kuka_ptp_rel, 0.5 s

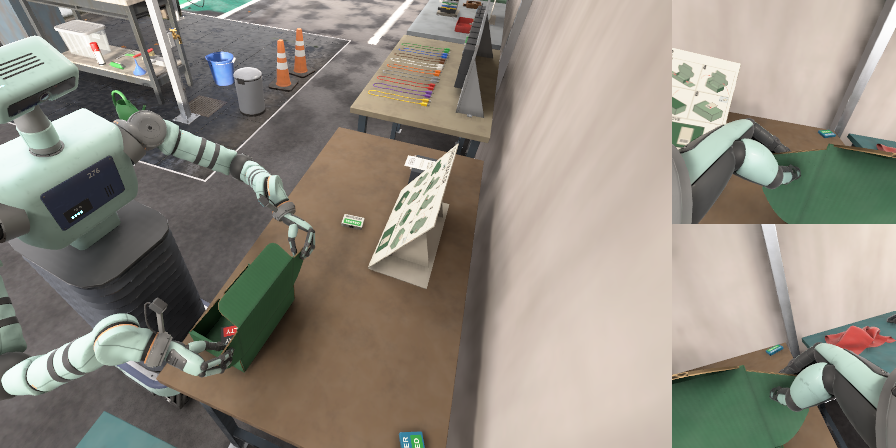R joints 45 35 -18 100 51 -65 103, 646 -132 985, 36 77 -53, 90 -43 0, 0, tips 12 33 104, 17 44 105, 4 46 105. L joints 45 42 -20 100 54 -60 102, 647 159 985, 36 -76 -53, -90 -43 0, 3, tips 13 -29 105, 17 -43 106, 3 -45 105. Torso joints 218. Base. Camera 965 -314 1695, -29 63 -72, 89 46 4

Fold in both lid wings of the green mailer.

R: PTP_REL {A1 -2.00, A2 -11.22, A3 0.67, A4 6.86, A5 -21.06, A6 -19.76, A7 22.24}
R: GRIP(0.6)
R: SET_thumb({thumb_x 0.1, thumb_y -1.2, thumb_z 0.6})
L: PTP_REL {A1 -2.17, A2 -10.32, A3 1.57, A4 7.98, A5 -19.93, A6 -21.53, A7 24.43}
L: GRIP(0.5)
L: SET_thumb({thumb_x 1.1, thumb_y -7.1, thumb_z -3.9})
L: SET_index({index_x 0.2, index_y 6.2, index_z -3.2})
L: SET_middle({middle_x 0.4, middle_y 5.5, middle_z -1.3})
